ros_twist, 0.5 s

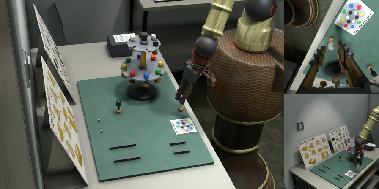R 411 153 96, 12 -23 -97, 87 50 -1, 34. Base. Camera 1055 1434 1146, -27 -76 -60, -95 31 4

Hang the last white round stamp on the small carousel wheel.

twist: {linear: {x: 0.004, y: -0.006, z: -0.026}, angular: {x: 0.00, y: 0.00, z: 0.01}}
gripper: {position: 0.018}
cmd_vel: {linear: {x: 0.000, y: 0.000}, angular: {z: 0.000}}
